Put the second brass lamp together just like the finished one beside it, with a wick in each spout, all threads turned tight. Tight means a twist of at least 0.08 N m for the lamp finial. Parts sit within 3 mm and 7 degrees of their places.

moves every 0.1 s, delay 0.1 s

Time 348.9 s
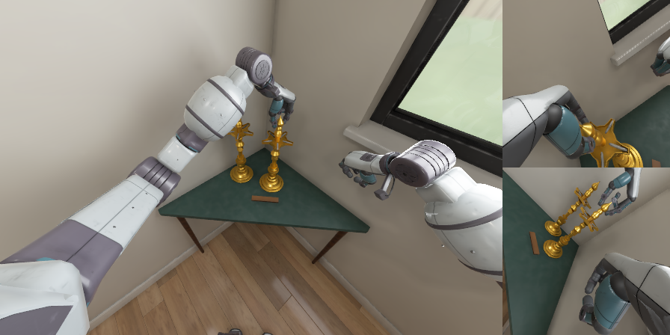C548 R593627352530594517450500586000t524545633i527571636m509555593e651609231 L528602403500600500420500441014t521467653i523419655m509446585e429603328 E506548

L501500500500503500500m500500496
L501500500500509500500
L500500500500514500500
L500500500500516500500m500499498
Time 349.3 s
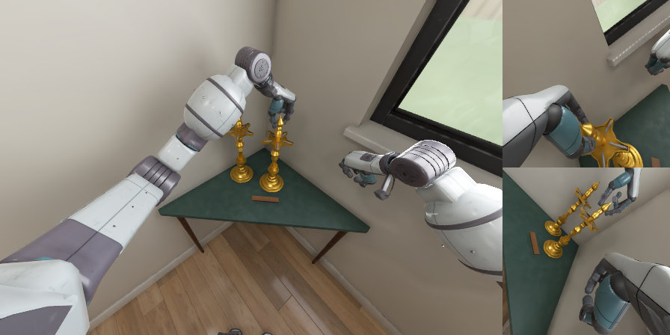C548 R593627352530594517450500586000t524545633i527571636m509555593e651609231 L528602403500600500415500448014t522467653i523419655m509446581e429602329 E506548

L501500500500516500500
L501500500499516500500
L500500500499514499500
L500500500500510499500
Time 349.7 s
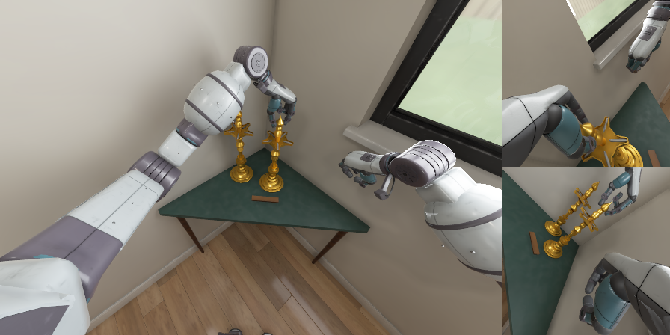C548 R593627352530594517450500586000t524545633i527571636m509555593e651609231 L528601403500600500405500469014t524467653i523419655m509445579e430599330 E506548

L501500499500507500500
L500500500500498500500
Lt496478494m500499499
hold
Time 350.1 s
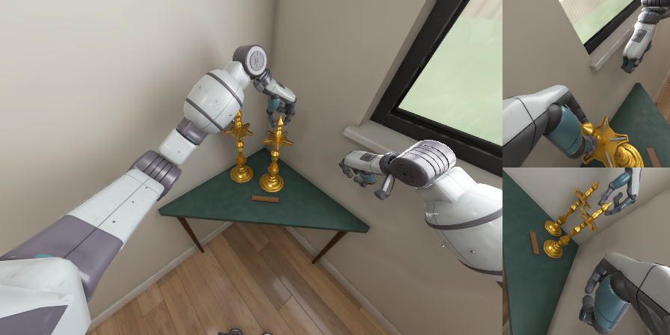C548 R593627352530594517450500586000t524545633i527571636m509555593e651609231 L528601403501600500404501472014t525466653i523419655m509445579e430599331 E506548

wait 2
Lt498487497i502513497
Lt499498500i500502500
Lt500501500i500499500
hold
Lt500500499i500499500
Lt500501500i500499500
Lt500504500i500496500
Lt498508500i499492500m500501506
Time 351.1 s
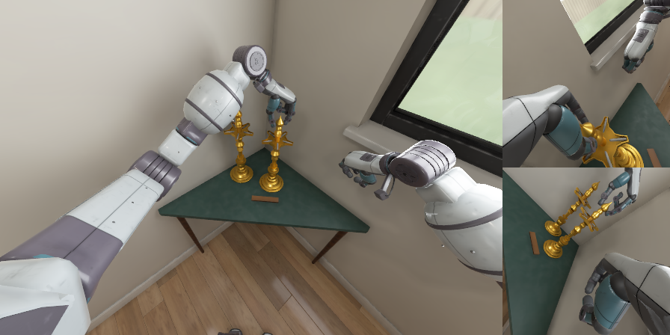C548 R593627352530594517450500586000t524545633i527571636m509555593e651609231 L528601403501600500404501472018t525469653i523417655m509444578e430599331 E506548

Lt497507500m500501507
Lt497503500m500500507
Lm500500508
Lm499500507
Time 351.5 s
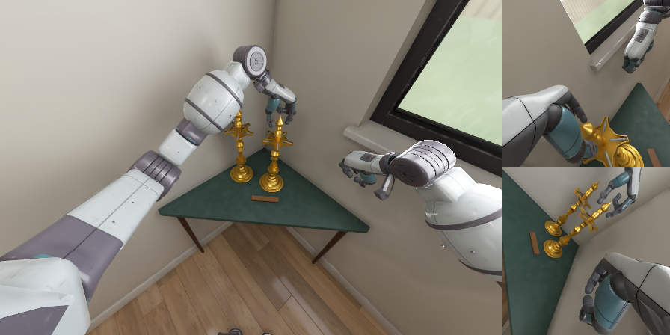C548 R593627352530594517450500586000t524545633i527571636m509555593e651609231 L528601403501600500404501472029t522476654i522409655m509445585e430599331 E506548

hold
hold
L499491499500499500500m500500502
L496482497500498500500
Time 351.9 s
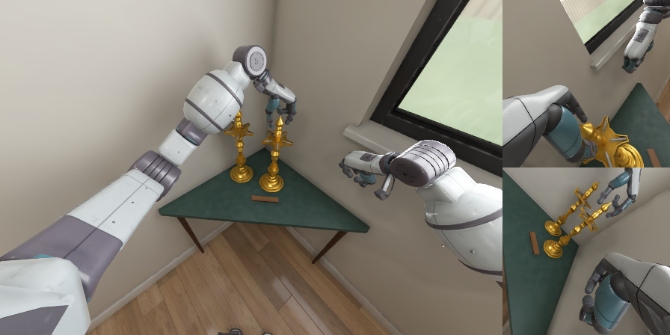C548 R593627352530594517450500586000t524545633i527571636m509555593e651609231 L528601403501600500404501472028t521475654i522408655m508445592e430599331 E506548

L488471493500495500500t500504500i500497500
L479468488499493500500t500507500i500493500
L468472482499491500500t500511500i500490500
L459483478499490500500t500511500i499489500
